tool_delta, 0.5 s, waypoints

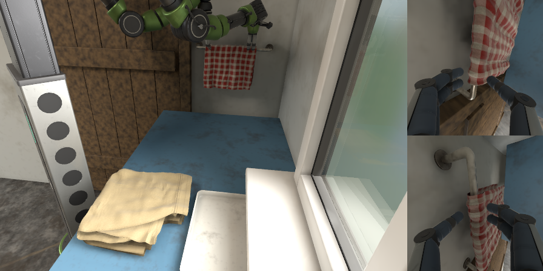R 239 186 1300, 7 83 55, -11 55 -82, 42, tips 0 -30 145, 12 29 147, -12 29 147. L 35 185 1322, 17 76 63, -7 64 -76, 42, tips 0 30 146, 12 -29 147, -12 -29 147. Base. Camera 597, 1 48 88, 100 -2 0

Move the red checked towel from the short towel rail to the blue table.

R500499530481500500501t500500500i500500500m500500500 L499499533473511495501t500500500i500499500m500500500 B500500500
